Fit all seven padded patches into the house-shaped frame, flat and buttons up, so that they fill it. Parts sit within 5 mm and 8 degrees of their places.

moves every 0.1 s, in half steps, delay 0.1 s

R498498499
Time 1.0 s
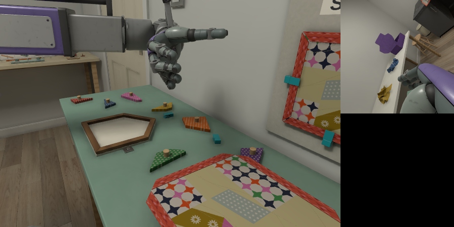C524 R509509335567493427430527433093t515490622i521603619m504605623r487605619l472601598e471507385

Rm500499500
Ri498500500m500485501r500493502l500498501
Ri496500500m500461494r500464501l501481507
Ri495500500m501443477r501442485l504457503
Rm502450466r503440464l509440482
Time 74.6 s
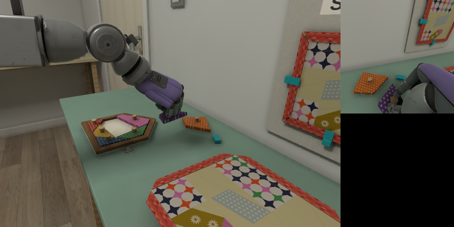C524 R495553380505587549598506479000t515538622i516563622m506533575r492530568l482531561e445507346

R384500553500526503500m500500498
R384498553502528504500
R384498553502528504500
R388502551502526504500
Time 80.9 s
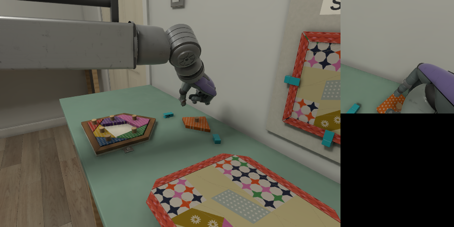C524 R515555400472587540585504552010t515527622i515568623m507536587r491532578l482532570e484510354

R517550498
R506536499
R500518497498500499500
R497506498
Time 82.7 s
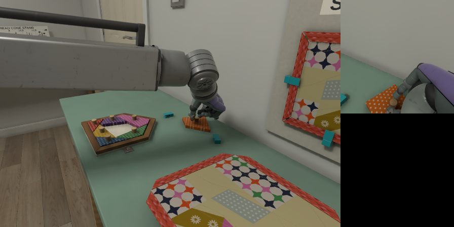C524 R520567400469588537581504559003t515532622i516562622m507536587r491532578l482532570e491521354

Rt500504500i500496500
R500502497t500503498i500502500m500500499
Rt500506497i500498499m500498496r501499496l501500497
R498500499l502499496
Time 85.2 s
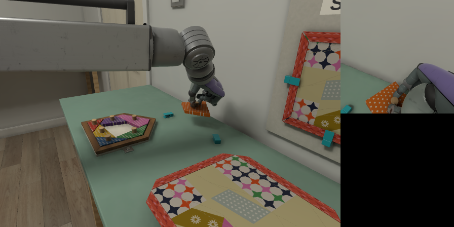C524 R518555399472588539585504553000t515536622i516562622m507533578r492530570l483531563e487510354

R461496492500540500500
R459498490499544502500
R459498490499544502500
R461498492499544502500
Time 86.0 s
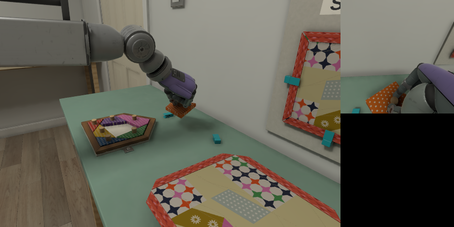C524 R505554397495588548600505501000t516536622i516562622m507533577r492530570l483531563e457509358

R461498492499544502500m500499497r500500496l501500498
R459498493500542500500
R461498494499544502500m500500498r500500497
R462498493500544503500
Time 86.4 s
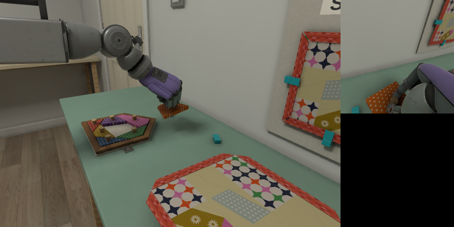C524 R498554396508588547596506473000t516536622i516561622m507533574r492529567l483531560e444509364

R462498493500544503500
R462498493502544501500
R461498494499544502500
R461498494499542502500
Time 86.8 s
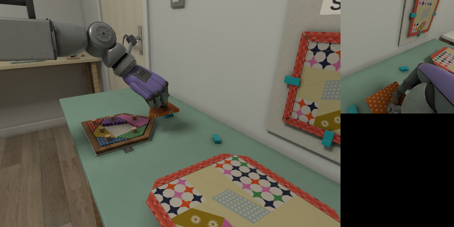C524 R491554394520588543584507446000t516537622i516561622m507533573r492529566l483531559e435508370

R462498493500542503500
R464498494502544501500
R464500494500544503500
R463500496500544503500
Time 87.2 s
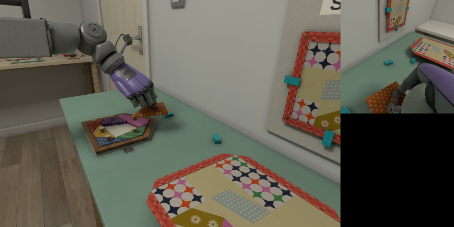C524 R484554393531588536566507425000t516537622i516561622m507533573r492529566l483531559e429508378

R464500494500542503500
R464498494500544503500
R464498494500544503500
R464498497502544501500
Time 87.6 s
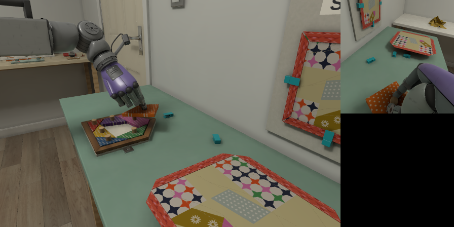C524 R478554392539588526542508410000t516537622i516561622m507533573r492529566l483531559e425508385

R465500495502542501500
R465500495500544503500
R465498495500544503500
R465498495500544503500
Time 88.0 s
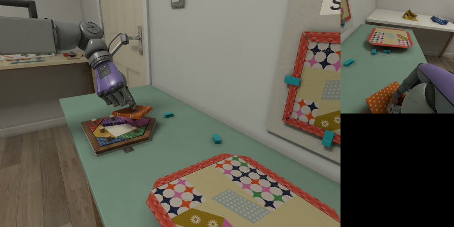C524 R471554391545588515515509401000t516537622i516561622m507533573r492529566l483531559e424508392

R467498494502542501500
R468500495502540501500
R470504496502536501500
R477518497500528503500
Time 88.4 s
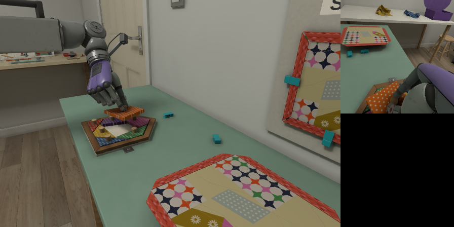C524 R465554390547588502487509401000t516537622i516561622m507533573r492529566l483531559e425508398

R485534496500520503500t500507498i501494499
R492540497t500506498i501495499m500500501
R497534498t499505498i500496499m500500503r500500501l501500502
R498518499i500495499m500501504l501500503
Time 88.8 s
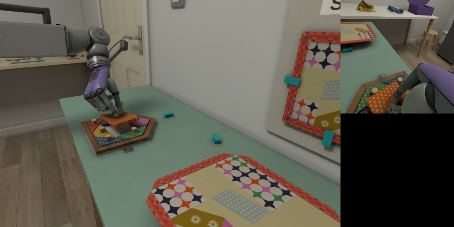C524 R462560389546589495472509404000t515537622i516562622m507533573r492529566l483531559e426512400

Rt500505498r499500502l501500504
Rt501505499
hold
hold
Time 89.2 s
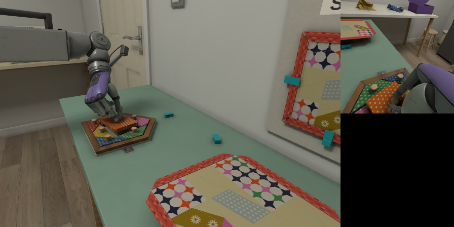C524 R461562389546589496472509404000t514536622i516562622m507534577r492529569l483530562e426514400

R500500497504502498500
R500504497507502495500
R498508496507502495500
R498508496
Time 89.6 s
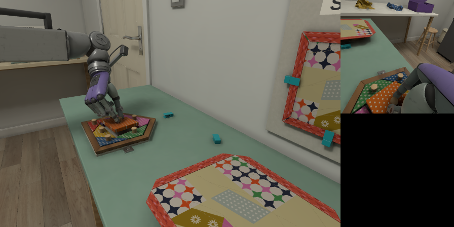C524 R462563389547588497472512405000t515536623i516562622m507534577r492529570l483530562e426514400

R500508497
R500508497
R498510499
R498508499
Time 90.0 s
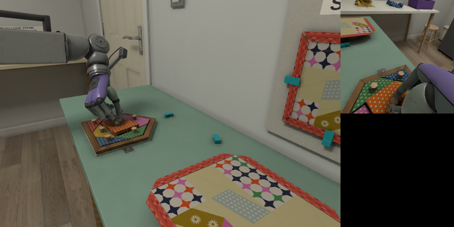C524 R462565389548588498472513405000t515536623i516562622m507534577r492529570l483530562e426516399

R500506500
R500504497
R500504497
hold
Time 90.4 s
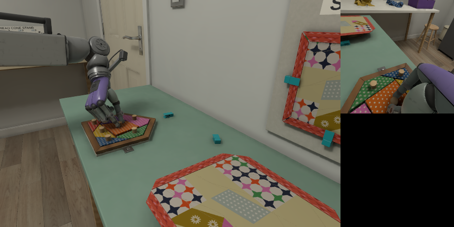C524 R462566389548588498472513405000t515536623i516562622m507534577r492529570l483530562e426517399

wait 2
Rt501504498i500497499m500500501r500501500l500501501
R498496499t500502500i500499500r500501500l500500501
Rt500499500i500499500m500500499r500500499l501500500
Ri500501500m500500499r500499499l501500500
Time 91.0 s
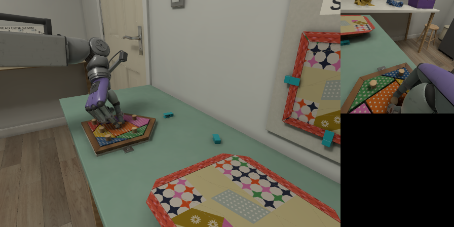C524 R462567389548588498472513405000t515536623i516562622m507534578r492530570l482531563e425517399

R500496497t500499500
R500492497t500499500i500501500
R500482497t500497500i499503500
R500466497t500492500i499506501m500501503r500500502l500500502
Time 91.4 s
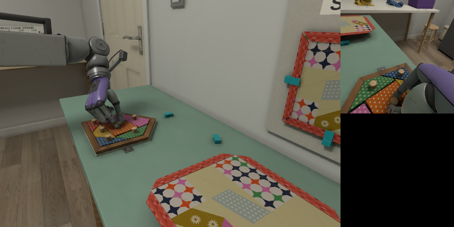C524 R461566389548588498472513405000t514535623i516564622m507534577r492529570l483530562e425517399

R495440496500496500500t500492499m500500505r500501503l500500504
R489418491500492500500t501495499i500503500m500501507r500501503l500500504
R478416483500484500500i500499500r500501503l501500504
R468424472501476498500r499501503l500501502
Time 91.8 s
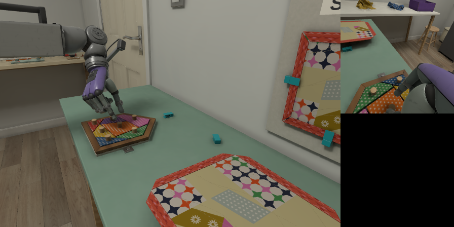C524 R461557389548588499474513404010t515527622i515569623m507534582r492530573l482530565e424509398

R459432465498468499500m499501503r499501503l500501502
R453434463498464499500m499501503l500501502
R453438463498464499500r500500502l500501502
R458446466500468500500m500501501l500501502
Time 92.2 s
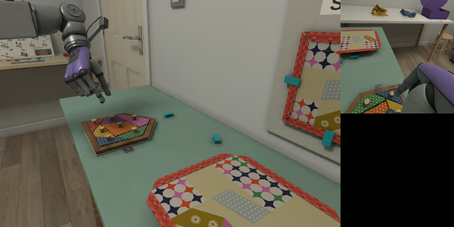C524 R454543384547588508492513401010t515527622i515568623m506535586r491531577l482531568e412497388

R469460475500476500500
R480474484500484500500l500501502
hold
hold
